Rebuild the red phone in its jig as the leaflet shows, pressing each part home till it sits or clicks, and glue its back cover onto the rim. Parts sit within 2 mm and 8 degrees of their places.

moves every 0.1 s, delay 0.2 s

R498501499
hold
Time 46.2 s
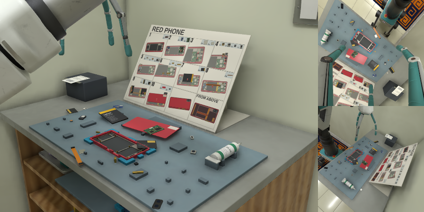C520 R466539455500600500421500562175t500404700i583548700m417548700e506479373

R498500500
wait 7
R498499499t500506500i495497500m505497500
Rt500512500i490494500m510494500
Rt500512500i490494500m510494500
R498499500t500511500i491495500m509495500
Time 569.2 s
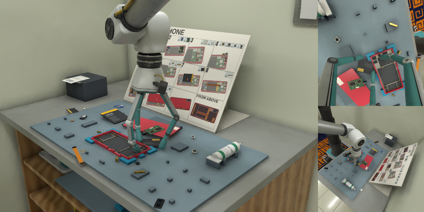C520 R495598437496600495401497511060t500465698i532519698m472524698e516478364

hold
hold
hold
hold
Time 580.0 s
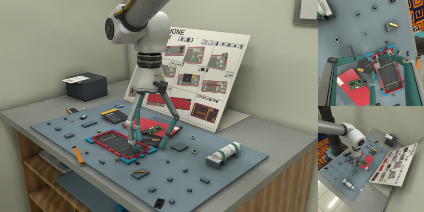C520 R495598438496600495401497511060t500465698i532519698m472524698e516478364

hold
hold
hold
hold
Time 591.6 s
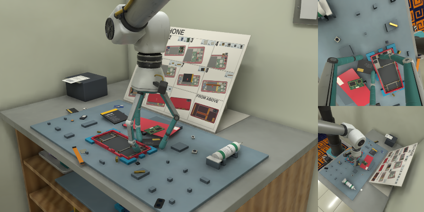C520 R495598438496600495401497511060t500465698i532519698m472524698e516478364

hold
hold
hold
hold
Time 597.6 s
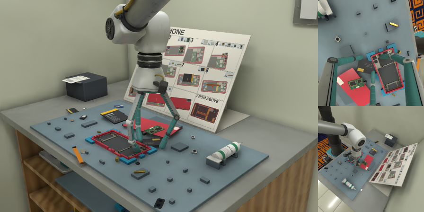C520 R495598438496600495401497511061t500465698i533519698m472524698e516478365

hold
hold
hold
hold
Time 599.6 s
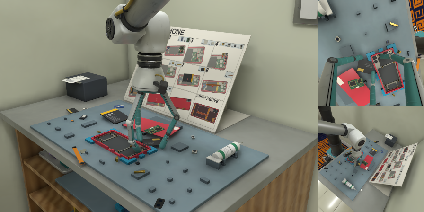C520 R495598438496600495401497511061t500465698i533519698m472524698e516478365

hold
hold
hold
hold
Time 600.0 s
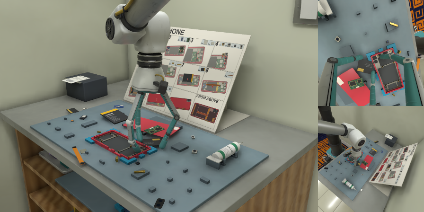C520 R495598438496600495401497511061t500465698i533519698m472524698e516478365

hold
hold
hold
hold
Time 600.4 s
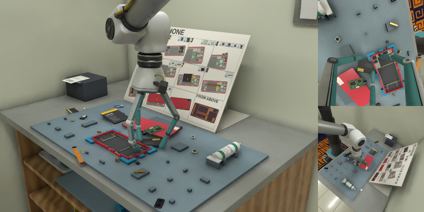C520 R495598438496600495401497511061t500465698i533519698m472524698e516478365

hold
hold
hold
hold
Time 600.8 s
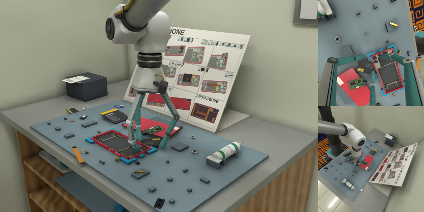C520 R495598438496600495401497511061t500465698i533519698m472524698e516478365

hold
hold
hold
hold
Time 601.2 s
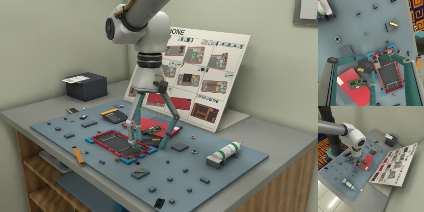C520 R495598438496600495401497511061t500465698i533519698m472524698e516478365

hold
hold
hold
hold
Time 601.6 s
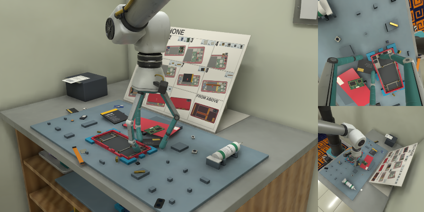C520 R495598438496600495401497511061t500465698i533519698m472524698e516478365

hold
hold
hold
hold
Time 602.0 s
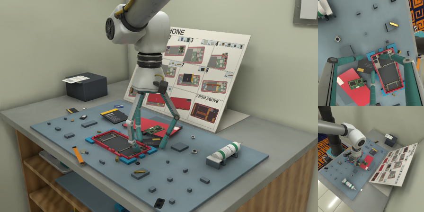C520 R495598438496600495401497511061t500465698i533519698m472524698e516478365

hold
hold
hold
hold
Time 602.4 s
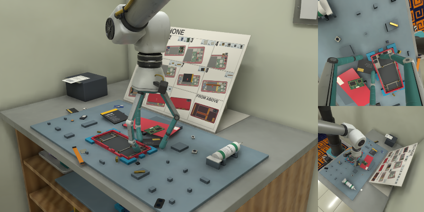C520 R495598438496600495401497511061t500465698i533519698m472524698e516478365

hold
R501510502
hold
hold
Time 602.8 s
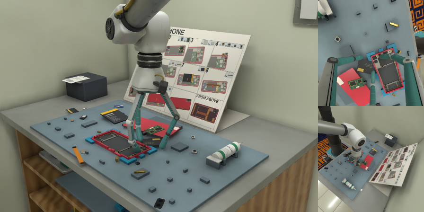C520 R495598438496600495401497511061t500465698i533519698m472524698e516478365

hold
hold
hold
hold
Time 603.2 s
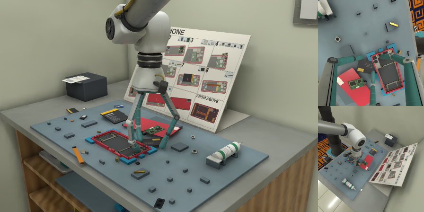C520 R495598438496600495401496511061t500465698i533520698m473524698e516478365

hold
hold
hold
hold
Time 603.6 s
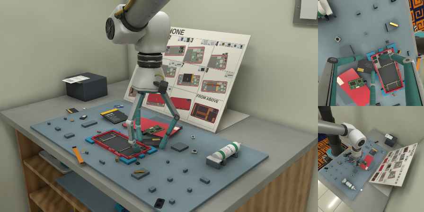C520 R495598438496600495401496511061t500465698i533520698m473524698e516478365

hold
hold
hold
hold
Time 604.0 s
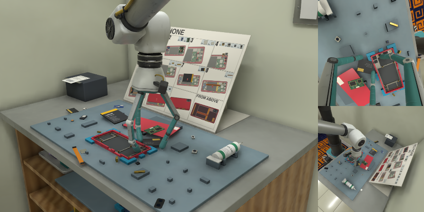C520 R495598438496600495401496511061t500465698i533520698m473524698e516478365

hold
hold
hold
hold
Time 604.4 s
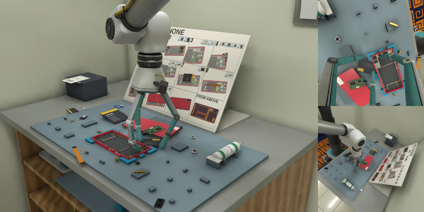C520 R495598438496600495401496511061t500465698i533520698m473524698e516478365

hold
hold
hold
hold
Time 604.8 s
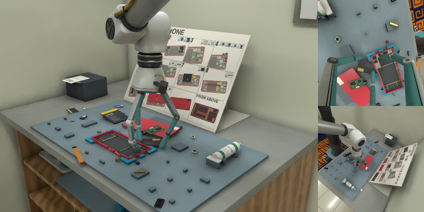C520 R495598438496600495401496511061t500465698i533520698m473524698e516478365

hold
hold
hold
hold
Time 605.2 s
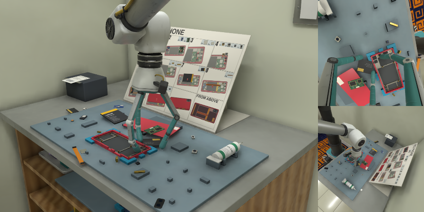C520 R495598438496600495401496511061t500465698i533520698m473524698e516478365

hold
hold
hold
hold
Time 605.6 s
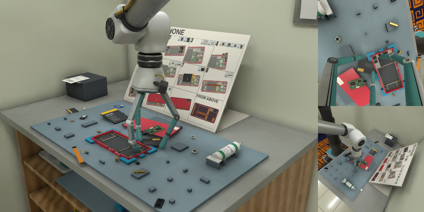C520 R495598438496600495401496511061t500465698i533520698m473524698e516478365

hold
hold
hold
hold
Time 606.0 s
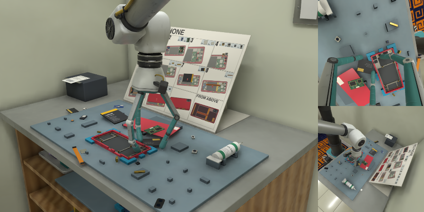C520 R495598438496600495401496511061t500465698i533520698m473524698e516478365

hold
hold
hold
hold
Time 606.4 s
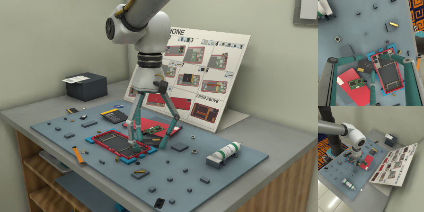C520 R495598438496600495401496511061t500465698i533520698m473524698e516478365

hold
hold
hold
hold
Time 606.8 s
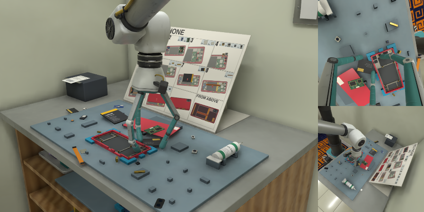C520 R495598438496600495401496511061t500465698i533520698m473524698e516478365

hold
hold
hold
hold
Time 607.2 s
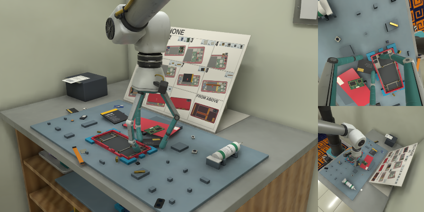C520 R495598438496600495401496511061t500465698i533520698m473524698e516478365

hold
hold
hold
hold
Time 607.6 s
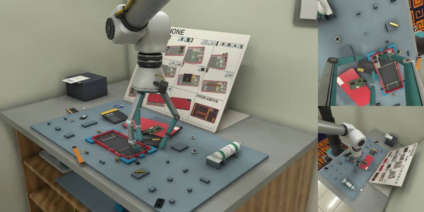C520 R495598438496600495401496511061t500465698i533520698m473524698e516478365

hold
hold
hold
hold
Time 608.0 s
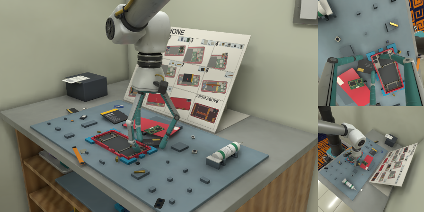C520 R495598438496600495401496511061t500465698i533520698m473524698e516478365

hold
hold
hold
hold
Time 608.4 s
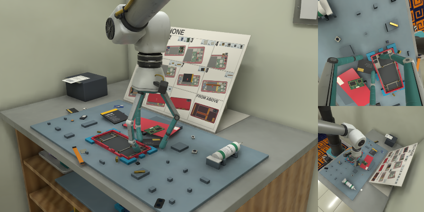C520 R495598438496600495401496511061t500465698i533520698m473524698e516478365

hold
hold
hold
hold
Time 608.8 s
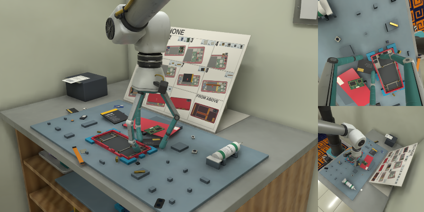C520 R495598438496600495401496511061t500465698i533520698m473524698e516478365

hold
hold
hold
hold
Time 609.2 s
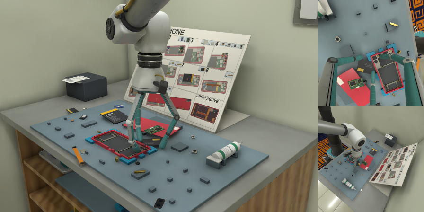C520 R495598438496600495401496511061t500465698i533520698m473524698e516478365

hold
hold
hold
hold
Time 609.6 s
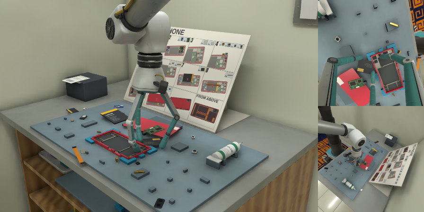C520 R495598438496600495401496511061t500465698i533520698m473524698e516478365

hold
hold
hold
hold
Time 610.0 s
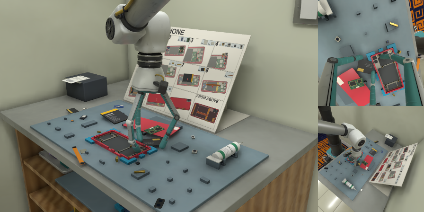C520 R495598438496600495401496511061t500465698i533520698m473524698e516478365

hold
hold
hold
hold
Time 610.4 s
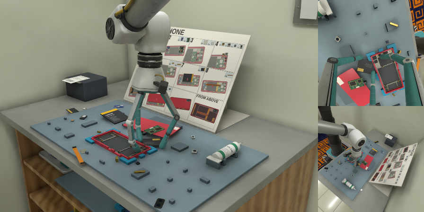C520 R495598438496600495401496511061t500465698i533520698m473524698e516478365

hold
hold
hold
hold
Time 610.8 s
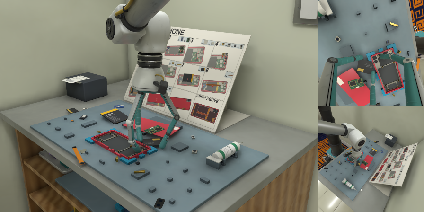C520 R495598438496600495401496511061t500465698i533520698m473524698e516478365

hold
hold
hold
hold
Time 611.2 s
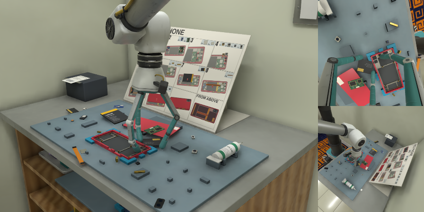C520 R495598438496600495401496511061t500465698i533520698m473524698e516478365

hold
hold
hold
hold
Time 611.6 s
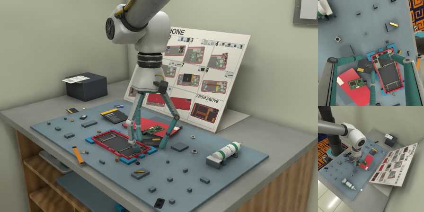C520 R495598438496600495401496511061t500465698i533520698m473524698e516478365

hold
hold
hold
hold
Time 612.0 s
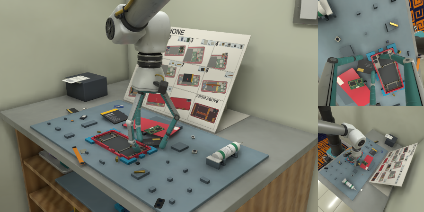C520 R495598438496600495401496511061t500465698i533520698m473524698e516478365

hold
hold
hold
hold
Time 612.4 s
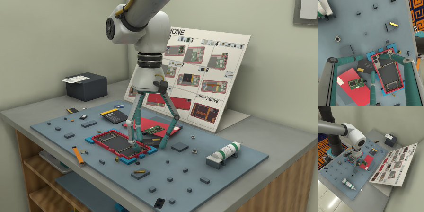C520 R495598438496600495401496511061t500465698i533520698m473524698e516478365

hold
hold
hold
hold
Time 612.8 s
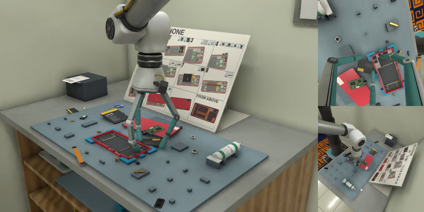C520 R495598438496600495401496511061t500465698i533520698m473524698e516478365

hold
hold
hold
hold
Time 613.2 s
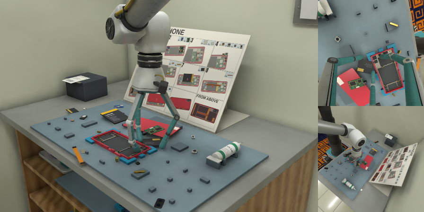C520 R495598438496600495401496511061t500465698i533520698m473524698e516478365

hold
hold
hold
hold
